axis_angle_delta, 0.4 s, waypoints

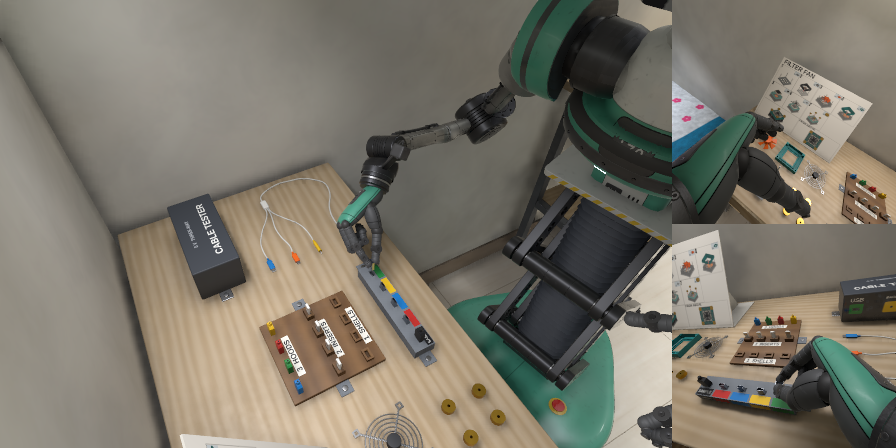R 465 -226 60, 21 72 -66, 96 -28 -1, 0, tips 15 39 124, 16 55 126, 7 44 66, -10 41 59, -21 40 54. L 471 193 283, 45 -66 -60, -81 -59 4, 96, tips 15 12 123, 21 -106 124, 4 -106 125, -13 -107 122, -28 -104 102. Base. Camera 847 171 737, -42 -55 -73, -78 63 -2

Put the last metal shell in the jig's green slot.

right position: -0.2 0.1 -1.2; rotation: -0.40 -0.11 -0.91 2.4; thumb: 0.0 0.6 -0.2; index: 0.1 -0.7 -0.2; middle: 0.0 0.0 0.0; ring: 0.0 0.0 0.0; little: 0.0 0.0 0.0
left position: 0.0 0.0 0.1
base: 0.0 0.0 0.0
